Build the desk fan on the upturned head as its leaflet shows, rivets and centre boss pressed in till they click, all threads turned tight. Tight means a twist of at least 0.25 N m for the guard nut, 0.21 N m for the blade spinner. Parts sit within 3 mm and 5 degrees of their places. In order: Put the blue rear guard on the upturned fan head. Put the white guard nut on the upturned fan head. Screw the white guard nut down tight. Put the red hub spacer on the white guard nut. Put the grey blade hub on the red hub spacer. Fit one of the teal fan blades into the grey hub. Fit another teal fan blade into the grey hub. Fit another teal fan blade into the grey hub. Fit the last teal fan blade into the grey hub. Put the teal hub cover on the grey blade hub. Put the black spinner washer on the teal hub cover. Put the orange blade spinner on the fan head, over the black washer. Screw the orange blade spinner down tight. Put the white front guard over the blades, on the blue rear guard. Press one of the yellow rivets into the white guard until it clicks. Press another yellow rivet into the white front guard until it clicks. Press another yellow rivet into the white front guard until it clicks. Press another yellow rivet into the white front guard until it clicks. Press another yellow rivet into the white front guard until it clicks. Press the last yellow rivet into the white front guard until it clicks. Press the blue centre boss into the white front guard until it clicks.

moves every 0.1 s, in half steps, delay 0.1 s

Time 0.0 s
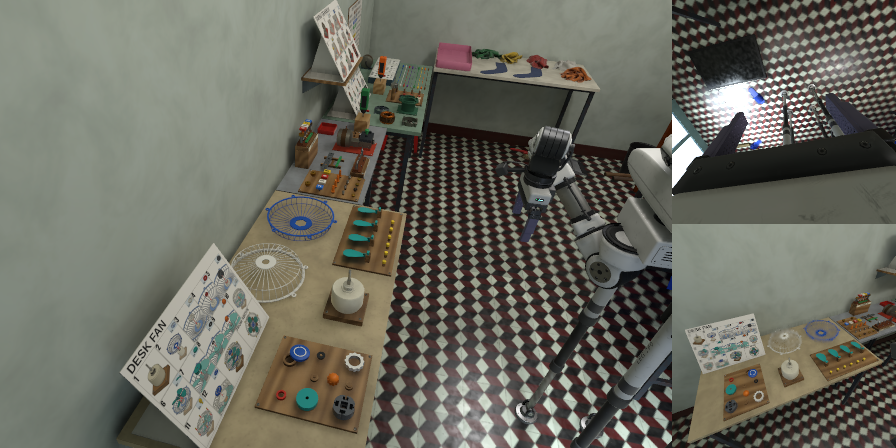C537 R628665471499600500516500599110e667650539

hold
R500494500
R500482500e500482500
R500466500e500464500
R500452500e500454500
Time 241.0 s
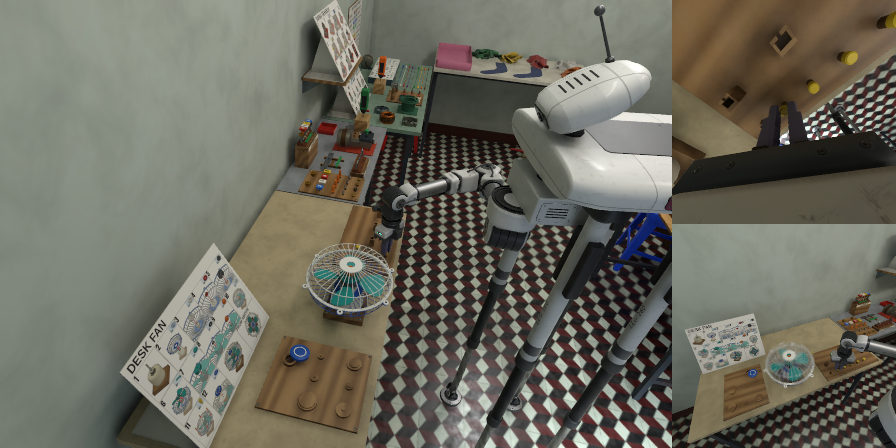C537 R559756546499600500569501573012e643695578

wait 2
R500484500
R500464500
R495444496
R489430494
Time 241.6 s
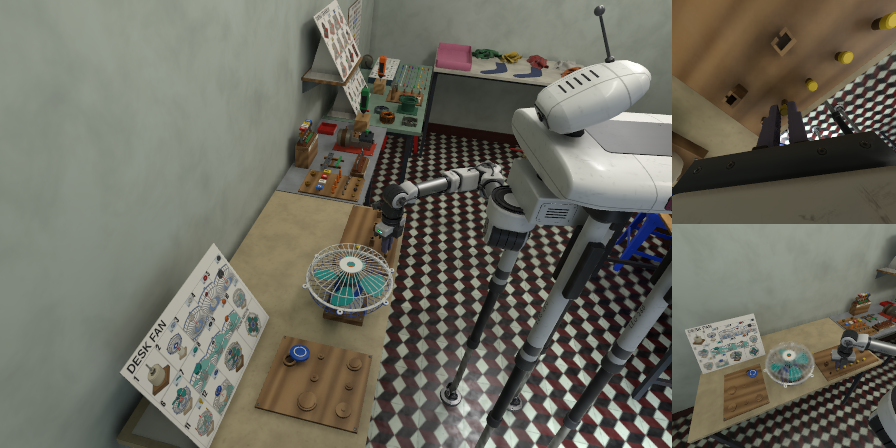C537 R559751546498600500569501573012e643691579

R476416485
R462410477
R449412468
R440420463
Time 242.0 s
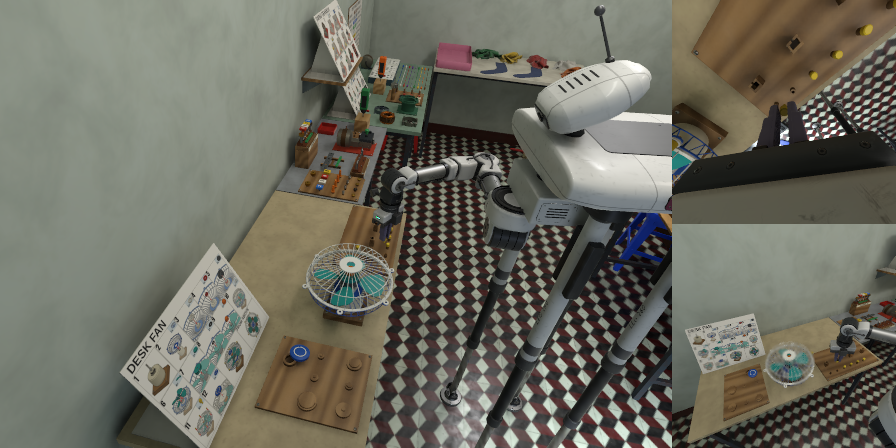C537 R553733542499600500569501573012e633681580

R431428458
R425434456502500501500
R420442452
R417450450
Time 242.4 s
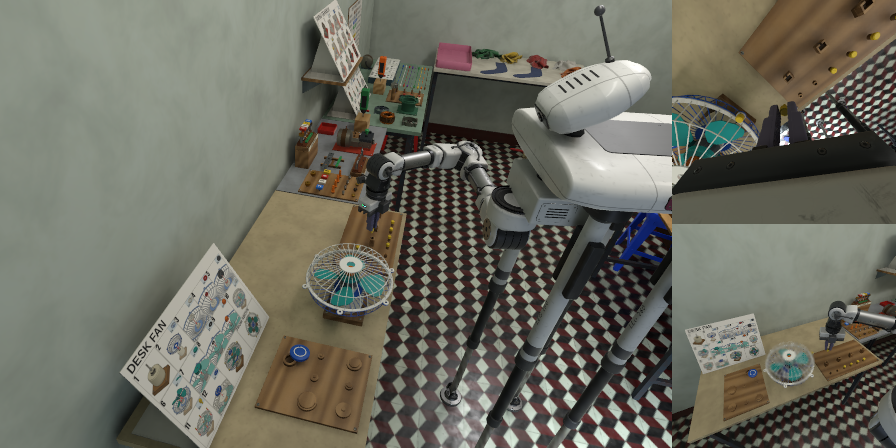C537 R538718533499600501569500573012e613672578

R414458447500500500500
R412464446
R409472443
R409484443
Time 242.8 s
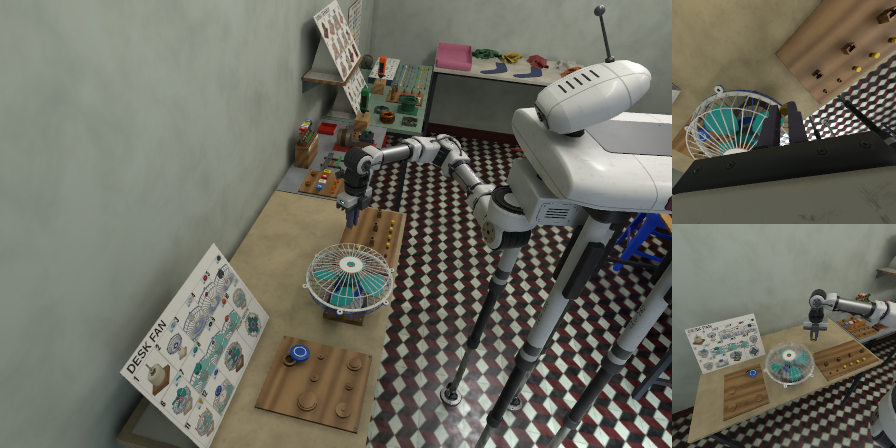C537 R520710522499600501569500573012e591666570

R410500446
R415518448
R432540460
R455554473
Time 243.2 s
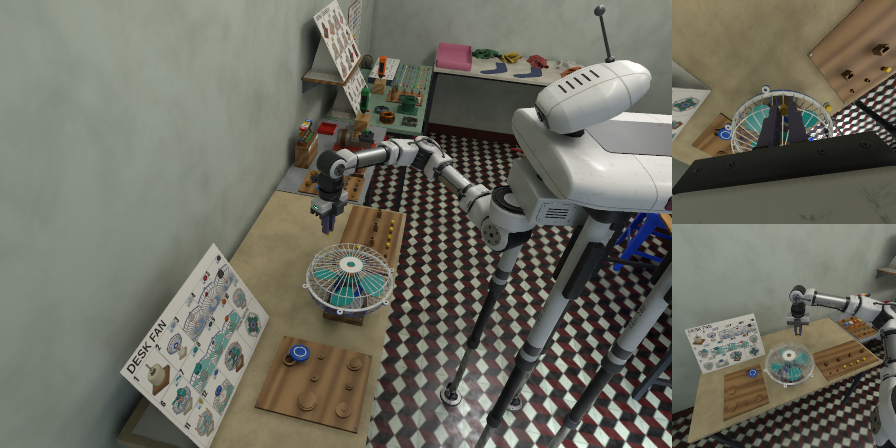C537 R502710511499600501569500573012e574666559

R478554489
R493544496502500501500
R500524500
hold
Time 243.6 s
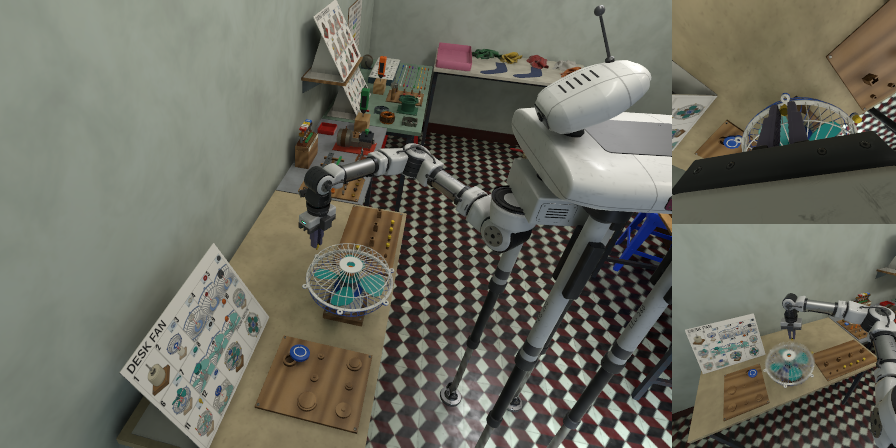C537 R497720508499600501569500573012e572670558

hold
hold
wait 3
R500504500
R500508500497500500500
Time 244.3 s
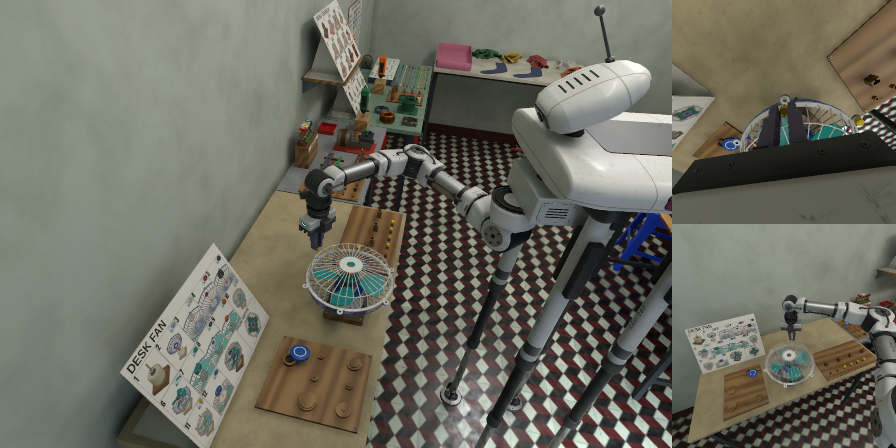C537 R497721509499600501569500573012e572670558

R500510500
R502510501
R502510501498500499500
R502510501
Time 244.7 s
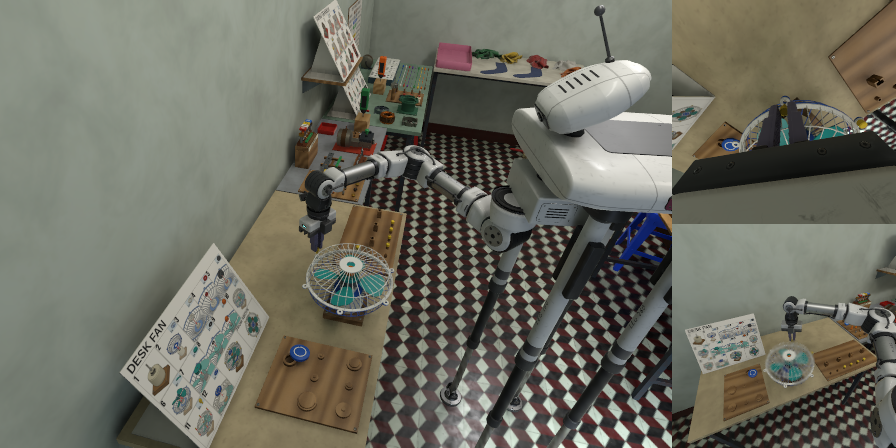C537 R497723509498600500568501573012e572672559

R500510500
R500510500
R500510500
R500510500
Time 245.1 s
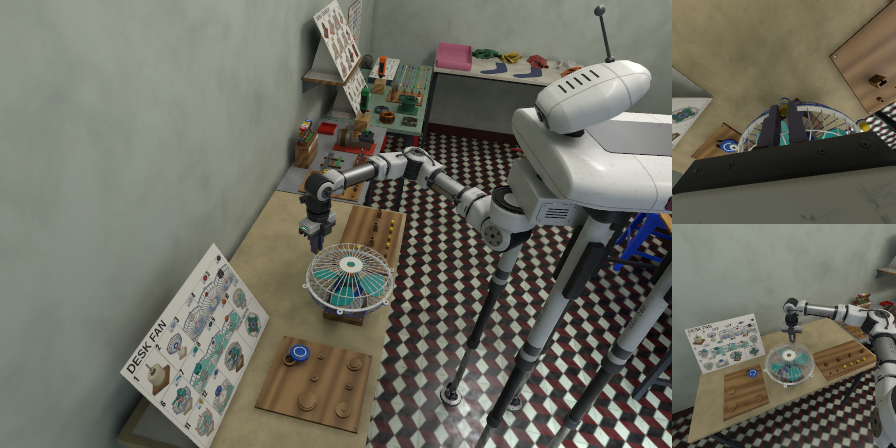C537 R497725509499600499569501573012e572673559

R500508500
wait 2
R500504500
R500508500
R500512500
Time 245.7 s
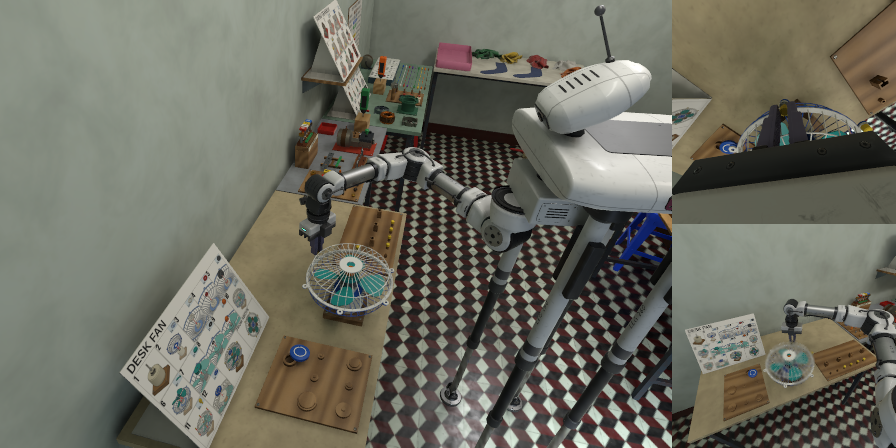C537 R497726509499600499569501573012e572674559

R500514500
R500516500
R500520500
R500522500
R500526500
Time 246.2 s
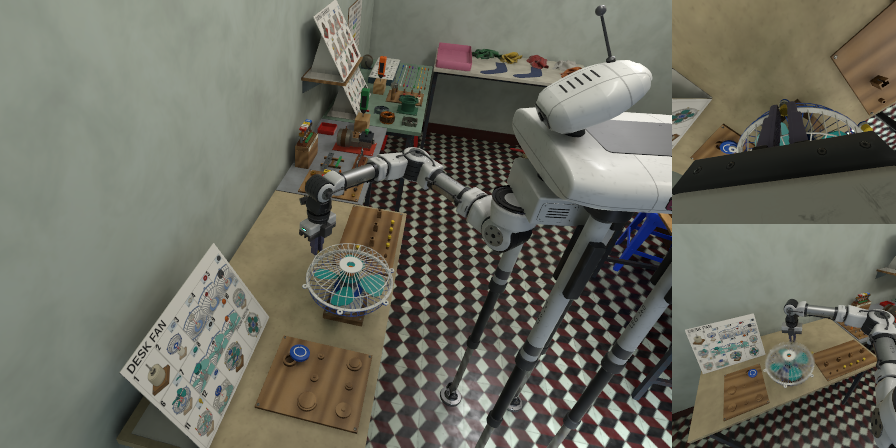C537 R497726509498600499569502573012e572674559

R500528500
R500528500
R501528498
R503528497
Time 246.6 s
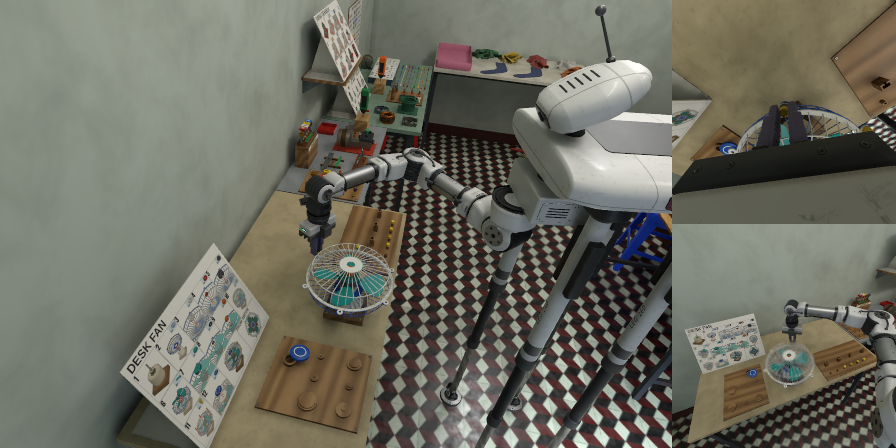C537 R497727509498600500569502573012e572674559

R503528497
R503528497
R503526497
hold
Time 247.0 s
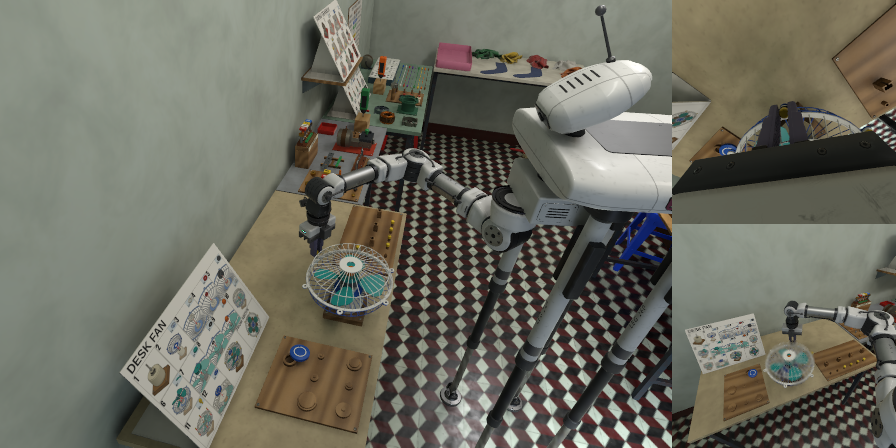C537 R497729509499600499569501573012e572675559

hold
R498502499
hold
hold
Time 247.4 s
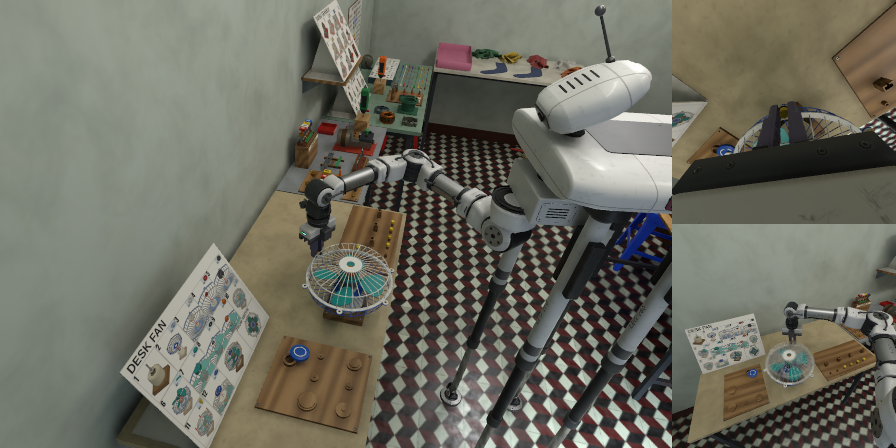C537 R497729509499600500568501573012e572675559

hold
R500500500500500500500
hold
hold
hold
R500500500500500500511
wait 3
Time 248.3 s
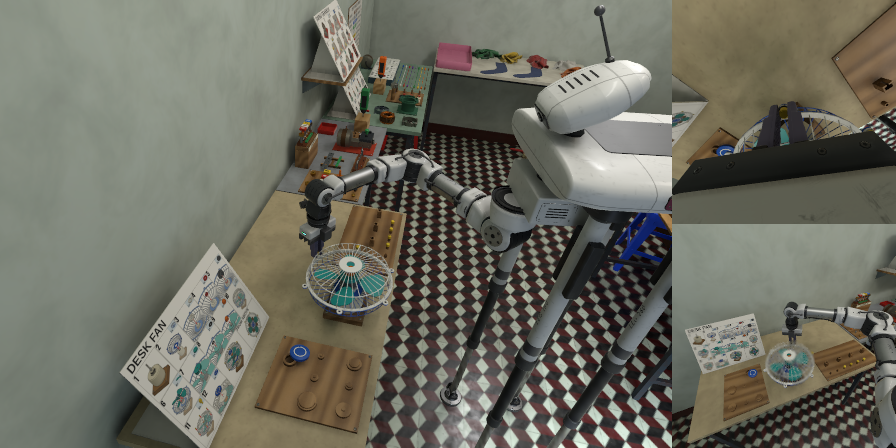C537 R497729509499600500568501573017e572675559

hold
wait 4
R498500499
R500494497497500500500
R500480497
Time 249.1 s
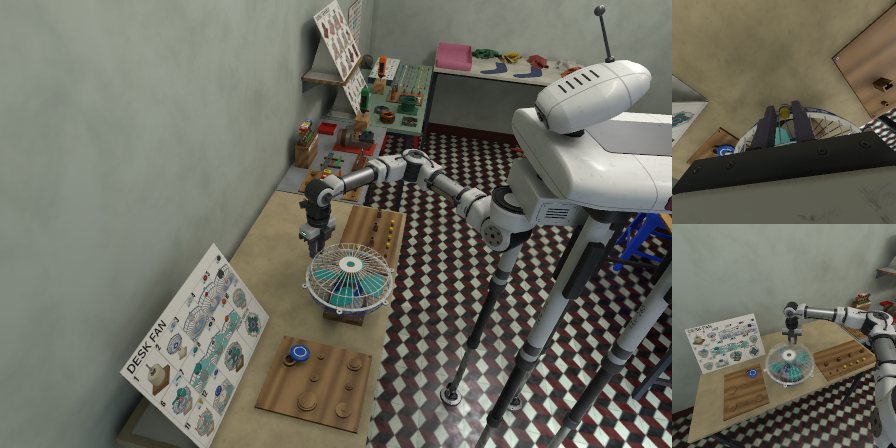C537 R497729509499600499568501573023e572675559

R500468500
R500466500
R500474500
R500486500
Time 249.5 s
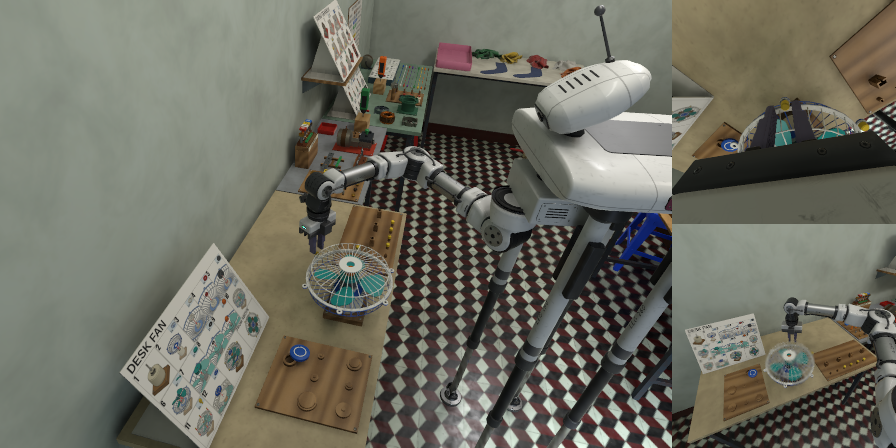C537 R497723509499600499568502573023e573673559

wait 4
R500500500500500500477
hold
hold
hold
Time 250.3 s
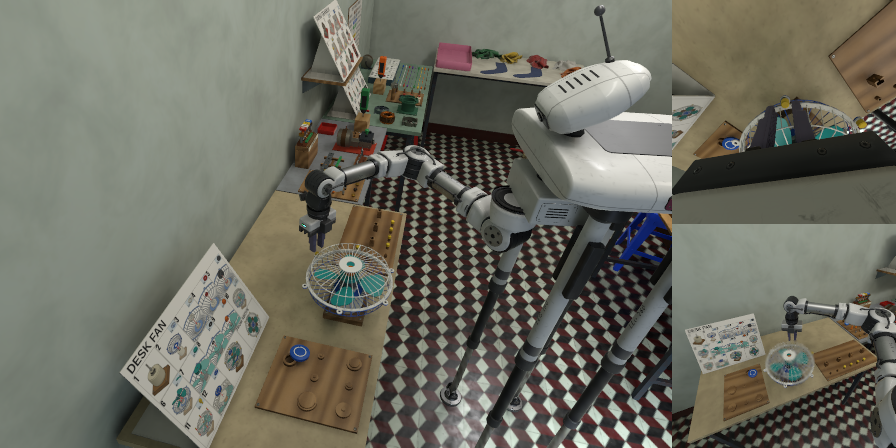C537 R497722509499600499568502573019e573672559

hold
hold
hold
R500504500
R500506500
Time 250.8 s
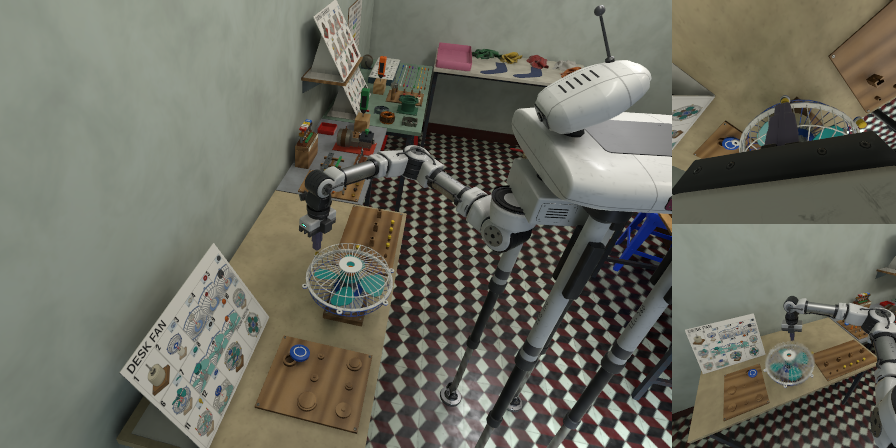C537 R497722509499600499568502573000e573672559

R500508500
R500506500
R500506500
R500506500
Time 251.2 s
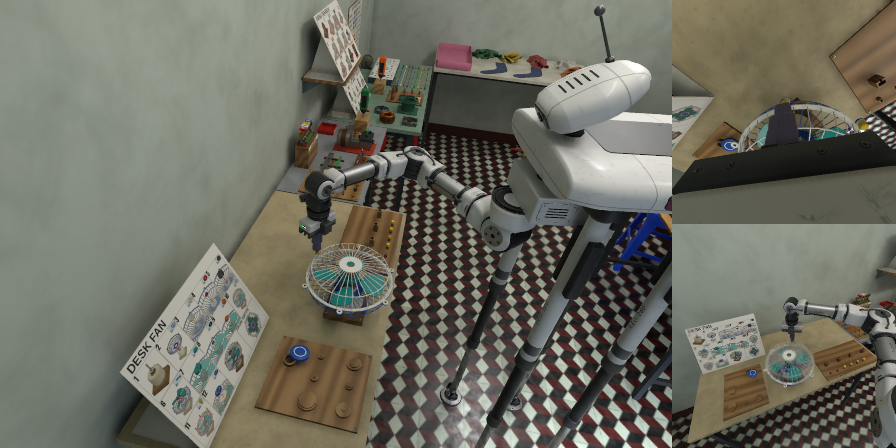C537 R497724509499600499568502573000e573672559

R502506501
R502506501
R500506500
R498506499
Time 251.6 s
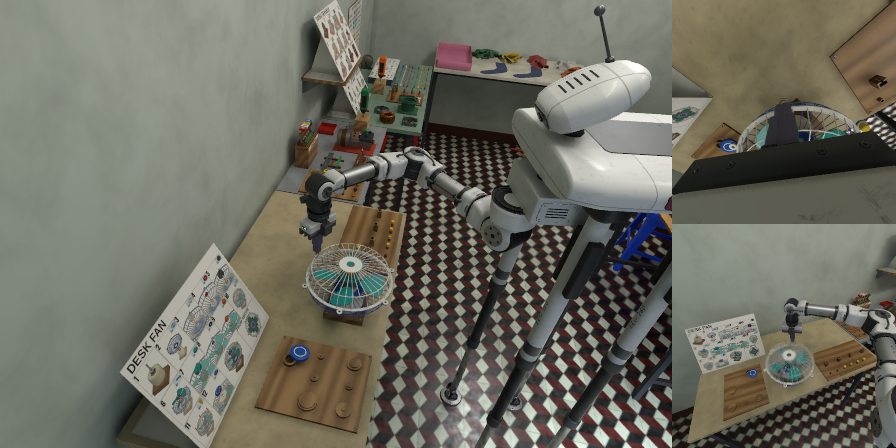C537 R498725509499600499568502573000e573673559

R500506500
R500508500
R500508500
R500506500
